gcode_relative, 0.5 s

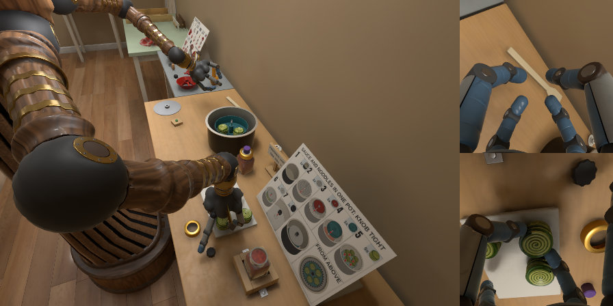R 465 -471 46, 0 1 -100, -62 79 0, 45, tips 0 -33 178, 133 0 168, 0 31 178, -129 0 171. L 697 319 169, 76 10 -64, 62 20 76, 46, tips 0 32 179, 33 0 179, 0 -33 178, -33 0 179. Base. Camera 309 -892 804, 27 67 -69, 94 -35 3

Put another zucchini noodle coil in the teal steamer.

T1 G91 G1 X1.5 Y3.3 Z50.5 A0.3 B-0.1 C0.7 S30.3
T1 M100 (thumb) 0.0 -1.0 0.5
T1 M100 (index) -1.3 0.0 1.1
T1 M100 (middle) 0.1 3.9 2.3
T1 M100 (ring) 1.3 0.0 0.6
T2 G91 G1 X0.0 Y0.0 Z0.0 A0.0 B0.0 C0.0 S45.3
